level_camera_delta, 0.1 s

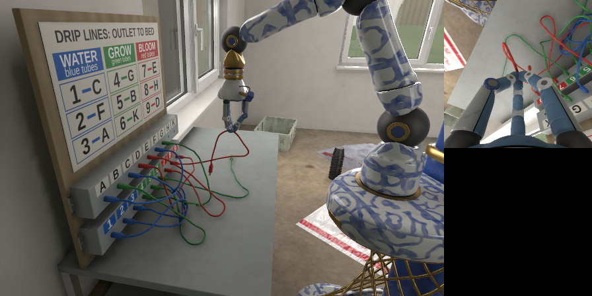R 33 295 834, 0 100 0, -100 0 3, 0, tips 0 -5 148, 7 4 148, -5 3 149. Base. Camera 529, 0 40 92, 100 0 0

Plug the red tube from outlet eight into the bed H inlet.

R500485504500500500509t500515492i482490488m518489488 B500500500
